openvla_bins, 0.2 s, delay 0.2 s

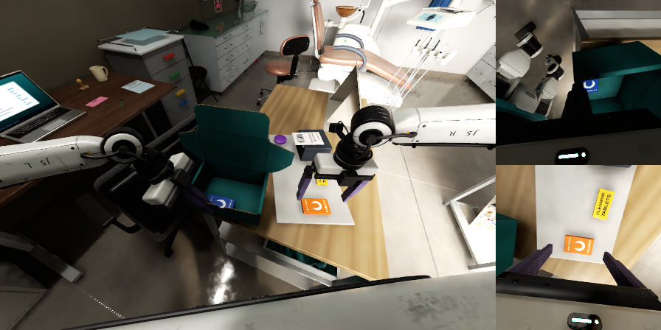R 228 96 507, 0 65 76, 100 3 -2, 128. L -112 124 475, 48 63 61, 23 -76 60, 3. Base. Head -7 50. Camera 1331, 0 -65 -76

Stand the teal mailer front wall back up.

128 128 128 128 128 128 255 138 126 137 128 120 119 0 128 128 128 128 128
